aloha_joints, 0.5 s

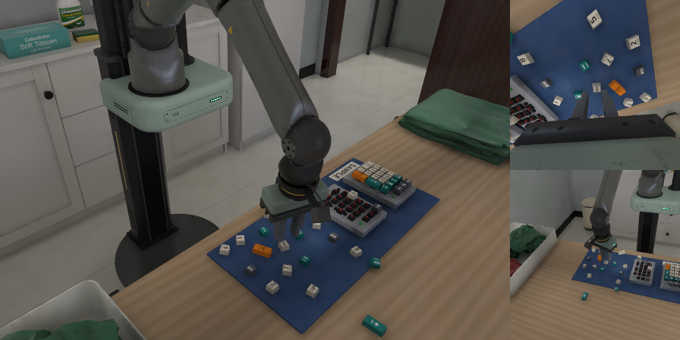R joints 15 54 6 80 -5 55 11, 616 -109 45, -13 5 -99, -33 -94 0, 24. Torso joints 522. Base. Camera 978 -572 596, -57 59 -57, 70 71 2
[0.265, 0.941, 0.111, 1.389, -0.082, 0.955, 0.200, 0.22, 0.522, 0.000, 0.000, 0.000]

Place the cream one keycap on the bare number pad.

[0.271, 0.958, 0.108, 1.387, -0.081, 0.942, 0.195, 0.22, 0.522, 0.000, 0.000, 0.000]
